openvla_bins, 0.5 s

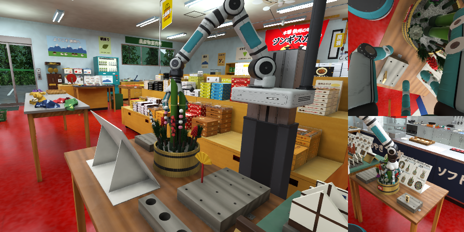R -2 -35 1071, -8 100 2, -96 -7 -25, 78, tips 0 -54 147, 113 -37 129, 25 35 147, -26 35 147, -109 -35 133. Base. Camera 1190, 2 -98 -22

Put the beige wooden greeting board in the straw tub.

108 129 156 136 107 123 60 128 141 128 128 128 128 120 117 128 136 117 128 128 128 128 128 128 128
